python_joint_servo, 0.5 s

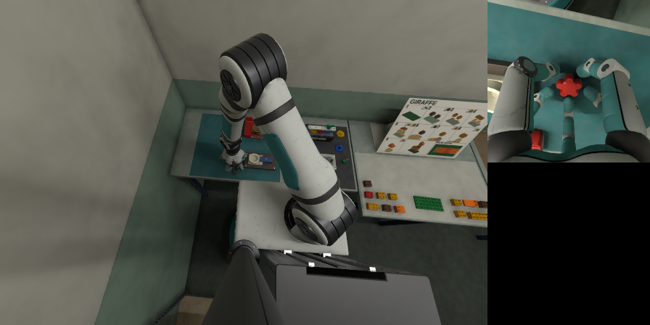R joints -43 47 123 -1 10 -2, 350 267 803, 0 0 -100, 71 70 0, 50, tips 0 -34 146, 30 -10 146, 19 26 146, -19 26 146, -31 -10 146. Torso joints 768. Base. Camera -2 193 1689, 37 2 -93, 7 -100 0
arm.servo_j([-0.744, 0.822, 2.147, -0.009, 0.175, -0.029])
arm.gripper.move(0.050)
arm.move_thumb(0.000, -0.034, 0.146)
arm.move_index(0.030, -0.010, 0.146)
arm.move_middle(0.019, 0.026, 0.146)
arm.move_ring(-0.019, 0.026, 0.146)
arm.move_little(-0.031, -0.010, 0.146)
torso.move(0.768)
base.move(0.000, 0.000, 0.000)

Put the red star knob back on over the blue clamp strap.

arm.gripper.move(0.029)
arm.move_thumb(0.000, -0.021, 0.147)
arm.move_index(0.019, -0.006, 0.147)
arm.move_middle(0.013, 0.017, 0.147)
arm.move_ring(-0.012, 0.017, 0.147)
arm.move_little(-0.020, -0.007, 0.147)
